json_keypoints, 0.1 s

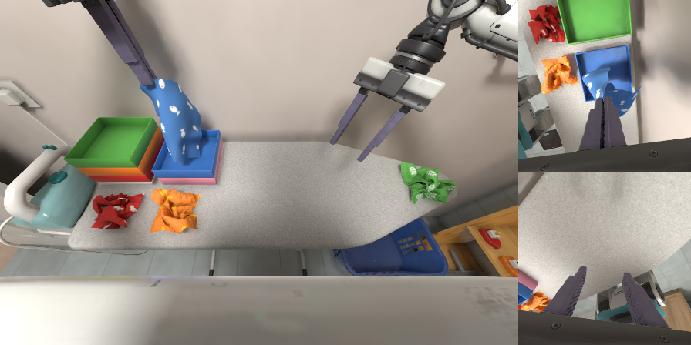R 425 -211 1046, -27 30 -91, -71 -70 -2, 61. L 496 224 1173, 0 -12 -99, 100 0 0, 2. Base. Head 0 55. Camera 142 0 1345, 57 0 -82, 0 -100 0
{"right": {"points": [457.2, -247.5, 1155.9, 453.9, -182.5, 1047.2, 396.0, -239.5, 1045.2]}, "left": {"points": [495.3, 238.2, 1292.1, 506.7, 223.9, 1173.0, 484.6, 224.0, 1172.9]}, "base": [0.0, 0.0, 0.000], "head": [0.001, 0.959]}

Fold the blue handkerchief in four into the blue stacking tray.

{"right": {"points": [459.4, -252.3, 1150.6, 459.4, -181.6, 1045.5, 394.5, -230.4, 1044.1]}, "left": {"points": [489.3, 217.9, 1317.4, 502.2, 205.7, 1198.0, 477.1, 205.8, 1197.9]}, "base": [0.2, 0.0, 0.000], "head": [-0.001, 0.958]}
